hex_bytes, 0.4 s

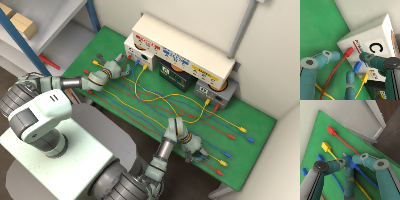R 199 1356 267, 55 74 -38, -61 67 42, 8, tips 0 -9 146, 14 5 146, -11 4 146. L -179 1297 744, 45 52 73, 27 -86 44, 44, tips 0 29 146, 27 -15 147, -26 -15 147. Base. Camera 1372, -3 93 38, 100 3 0

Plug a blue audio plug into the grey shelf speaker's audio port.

80074172C800800800FFF8008008007F67EF7F88008008007F780473B800800800AF7800800800800800800800800800800800800
